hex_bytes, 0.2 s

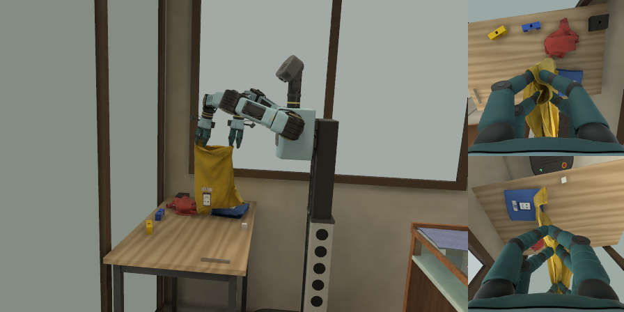R 15 242 1853, -9 100 1, -25 -1 -97, 0, tips 19 -2 131, 19 7 133, -19 21 132, -19 6 127. L -160 240 1867, -19 98 8, 25 -3 97, 0, tips 19 -3 129, 19 -18 132, -19 -8 132, -19 7 128. Base. Camera 1450, 1 16 99, 100 -4 0

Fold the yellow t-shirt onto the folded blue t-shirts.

7E87FA716800800800FFF80080080080080080080080080080080080083180E723800800800FFF800800800800800800800800800800800800800800800
